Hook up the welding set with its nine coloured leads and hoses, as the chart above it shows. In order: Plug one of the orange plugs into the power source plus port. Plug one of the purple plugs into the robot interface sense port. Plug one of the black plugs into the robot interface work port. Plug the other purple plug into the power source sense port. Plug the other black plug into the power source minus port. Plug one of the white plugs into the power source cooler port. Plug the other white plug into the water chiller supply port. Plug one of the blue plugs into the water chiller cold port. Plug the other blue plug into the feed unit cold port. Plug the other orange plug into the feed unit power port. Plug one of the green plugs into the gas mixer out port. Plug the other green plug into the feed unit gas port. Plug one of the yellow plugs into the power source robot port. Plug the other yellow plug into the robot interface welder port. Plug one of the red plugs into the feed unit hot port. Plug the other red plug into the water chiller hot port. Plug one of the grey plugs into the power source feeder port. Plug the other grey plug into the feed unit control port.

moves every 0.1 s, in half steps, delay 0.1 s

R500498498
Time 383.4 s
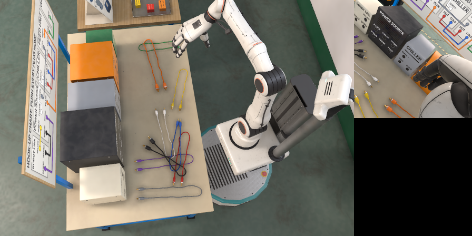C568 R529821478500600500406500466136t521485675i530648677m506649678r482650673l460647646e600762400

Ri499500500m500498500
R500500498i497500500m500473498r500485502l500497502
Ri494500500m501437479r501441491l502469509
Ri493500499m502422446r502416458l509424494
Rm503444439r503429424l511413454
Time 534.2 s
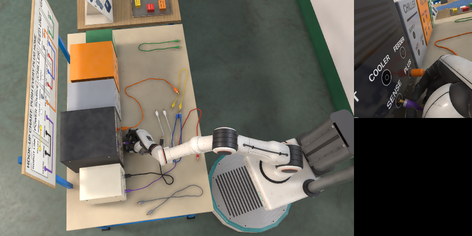C568 R439914382424564492490500599002t525548654i526582656m509562605r486557593l470555584e558795349

Rt500504500i500498500m500500501r499500500l501500500
R502496500t500499501i500500501r500500501l500499501
Rt501503499i501496499m500500501r500500501l500499501
Rt501509496i502490495m500500496r500500496l500500496
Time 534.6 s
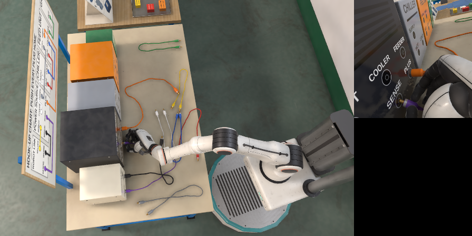C568 R439914382424564492490500599000t524551654i526582657m509561605r486557593l470556584e558795349

Rt501508496i501492495l501501496
R510502500t501507497i501493497m500500495r500500496l502501496
R518504502500500498500m500500495r500500496l501501496
R522496504503500486500r500501496
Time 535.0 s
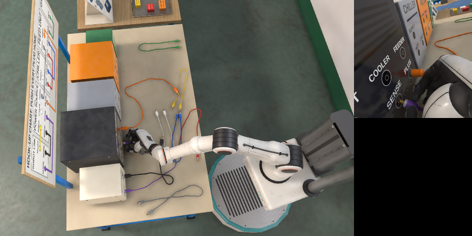C568 R440914382424564492490500599000t525550654i526581656m509561601r486557589l470556580e558795349

R519484506503498474500i501494497m500500496r500501496l500501497
R518480504505498466500t500508497i501493497m500500496r500501496l500501497
R518482504505498464500t501510496i502492496m500500496r500501496l500501497
R518482502505496464500t501512495i502490495m500500496r500501496l500501497
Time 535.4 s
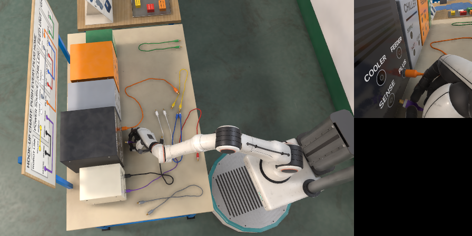C568 R444913383435576493489500599000t525550654i526580656m509562595r486558584l470558576e561790349

R518484502505496466500t501513494i502488493m500501496r499501497
R512488500502498478500t501514493i502486492r499502498l500501498
Rt502516492i503485491m500502498
Rr500502499
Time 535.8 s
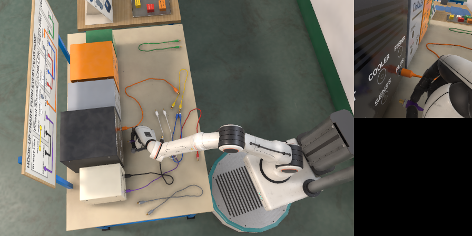C568 R448910383452587494487500599000t524551654i526581657m509562591r486559581l469559573e563787348

Rr500502499
hold
R500498500
R488496498502500492500
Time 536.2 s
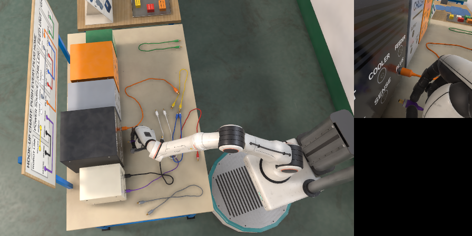C568 R448911383453588494487500599000t525551654i527581657m509564589r486561579l469559572e563787348

R475494493501502484500
R469494490501502486500
R473496491
R479496494
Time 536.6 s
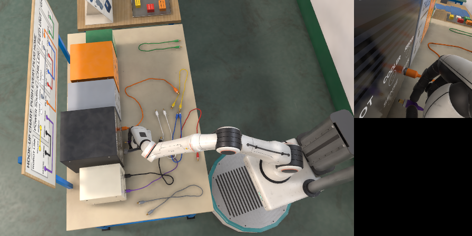C568 R444910383461592495488500599000t525551654i527581657m509564589r486561579l469559572e560791347

R482496496
R490498498
hold
R500496498
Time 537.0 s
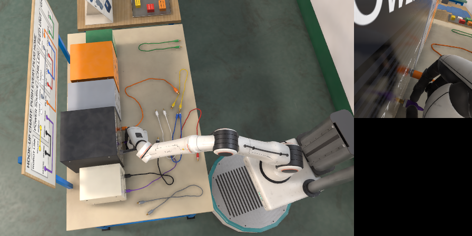C568 R440910382461592495488500599000t525551654i527581657m509564589r486561579l469559572e559794347

hold
Rt502517492i502484491
R498496498500500502500t503519490i503482489
R495494495499500504500
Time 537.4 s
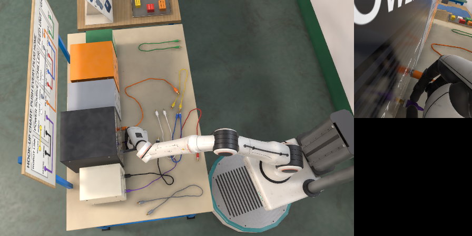C568 R440910382461592495488500599000t524551654i527581657m509564589r486561579l469559572e559794347

R495496495501500504500
R495494495501500504500
R495494495499500504500
R493494495499500506500
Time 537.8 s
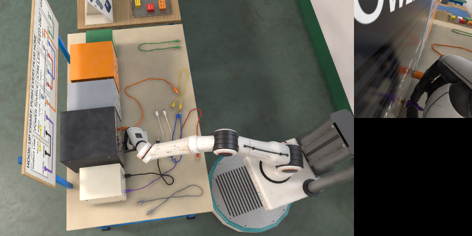C568 R439910382459591495488500599000t524551654i526581657m509564589r486561579l469559572e559795347

R491494494
R489494494
R487492493
R485492493
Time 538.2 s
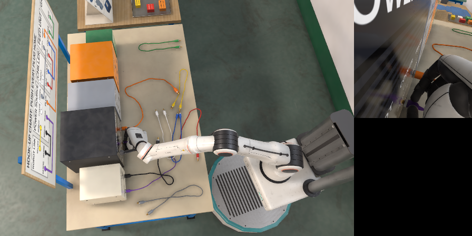C568 R438910381457590495489500599000t523552654i526581657m509564589r486561579l469559572e558795347

R487492493
R491492494
hold
hold
R495492495t503511495i502488494
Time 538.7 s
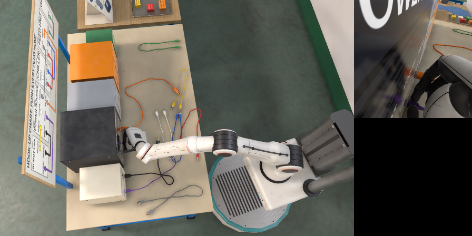C568 R437910381457590495489500599000t523552654i526581657m509564589r486561579l469559572e558796347

R497492495t500502499i500498499
R499492496t500499500i500501500
Rt500498500i500501500
Rt500497500i500501499
R504496499t500496500i500502499
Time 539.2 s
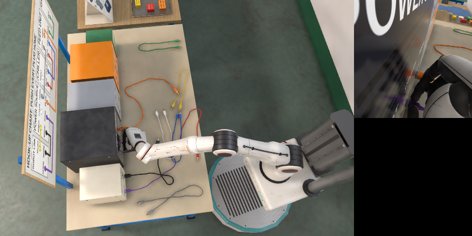C568 R437910381456590495488500599000t523552654i525583657m509564589r486561579l469559572e558795346

R508488500t500492500i499507499m500499505r500498503l501498503
R514480503t501493500i499508499m500499508r500499505l500498505
R535472511499498504500t501495501i499506500m500499508r500497510l501496506
R558472518498496508500i500501500m500500509l501498507
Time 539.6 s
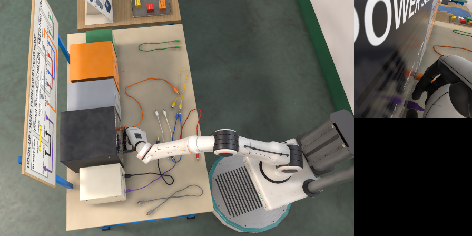C568 R438907381456590495488500599011t523544654i525590656m509563594r486560582l469557575e559793346

R558472514m499499508r500500505l501500505
R544478507r500500503l500501504
R522488504m500500503r500500503l500500503
hold
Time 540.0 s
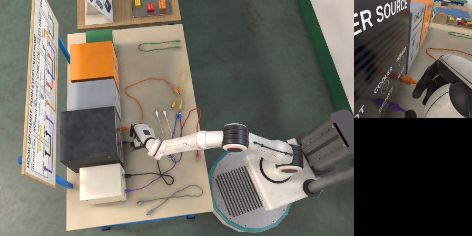C568 R448902383453588493486500599013t524542655i525591656m509562604r486559590l469556582e566782348

Rr500499502l501500502
Rm500500501l501500501
R506496499t500497500i499502500r500499501
R520486502
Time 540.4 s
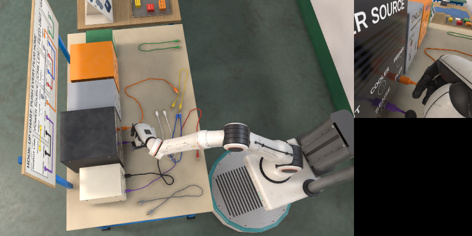C568 R449902384453588493487500599013t524542655i525591656m509562605r486557593l470556584e567781348

R534474505i500502500
R538468505
R534474505
R520484502
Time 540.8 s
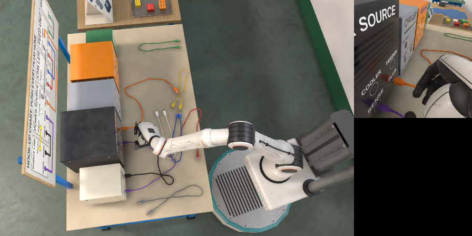C568 R455898384453588494487500599017t524540655i524593656m509562605r486557594l470556585e571776348

hold
hold
hold
B499493500
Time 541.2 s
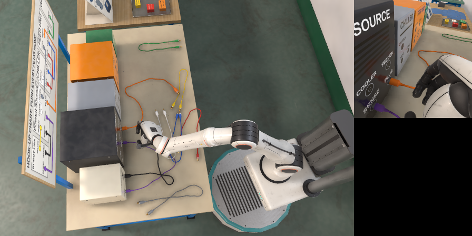C568 R457896385453588494487500599017t524540655i525594656m509562605r486557594l470556585e573774348

B496482500
B493469500
B491458500
B490449500
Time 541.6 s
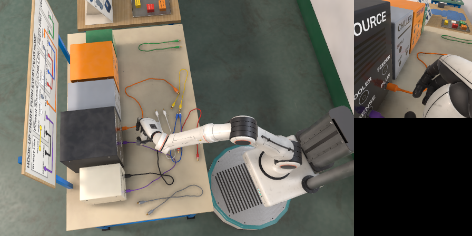C568 R456896391453588494487500599017t524539655i525594656m509562605r486557594l470556585e572774355

B489444500
B487440500
B487439500
B488441499
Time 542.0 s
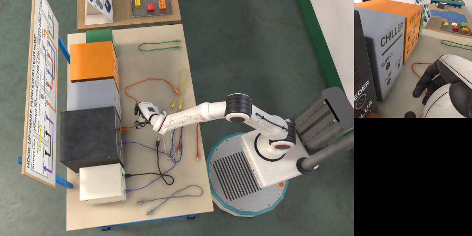C568 R453896416454588494487500599017t524539655i525594656m509562605r486557594l470556585e569774380

B489446499
B490452500
B492462500
B495475500
